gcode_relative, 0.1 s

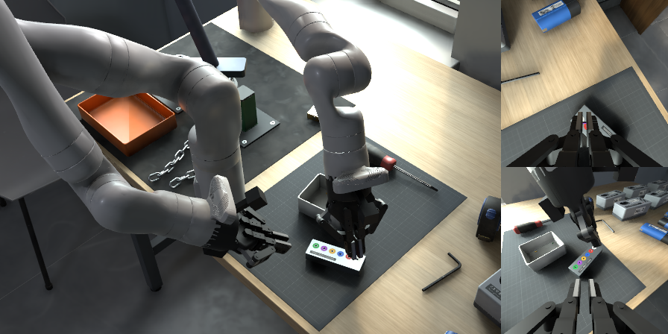R 182 -487 89, 73 27 -62, 33 -95 -3, 11. L 318 -465 61, 12 -36 -92, -93 -38 3, 5. Camera 286 -1185 981, -13 69 -71, 99 11 -8

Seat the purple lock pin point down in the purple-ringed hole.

T2 G91 G1 X0.1 Y-0.6 Z-4.8 A-0.1 B-0.1 C-0.1 S6.3
